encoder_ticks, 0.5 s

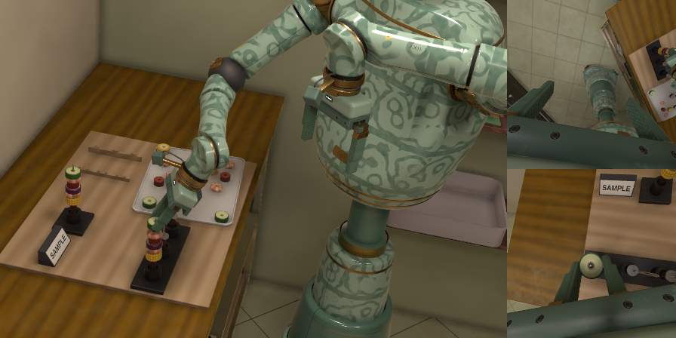R joints 45 22 -69 82 48 -96 -67, 518 -161 189, 44 -22 -87, -44 -90 0, 32. L joints 128 43 -112 104 151 -107 90, 409 211 560, 0 0 -100, 0 -100 0, 110. Torso joints 601. Base. Camera 1271 1033 1254, -54 -64 -54, -80 58 12
2558,2297,1263,2977,2597,953,1289,32,3499,2537,776,3236,3765,827,3073,110,601,0,0,2048

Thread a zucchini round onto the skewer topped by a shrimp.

2552,2288,1252,2942,2577,992,1276,27,3498,2535,776,3232,3766,826,3072,110,601,0,0,2048
